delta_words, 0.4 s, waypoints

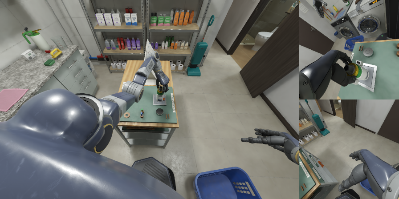R 427 428 128, -39 80 45, 90 23 37, 96, tips 15 -12 123, 21 106 124, 4 106 125, -13 107 122, -28 104 102. L 84 569 520, 1 100 1, -67 0 75, 42, tips 16 -16 124, 24 -72 125, 7 -72 125, -10 -43 56, -22 -41 51. Head 32 53. Camera 728, -1 80 60, 100 1 0

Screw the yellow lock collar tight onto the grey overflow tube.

R away 1 L left 1 away 2 ccw 2 tipleft 1 open 6t500504500i500498500m500497500r500501500l500500500
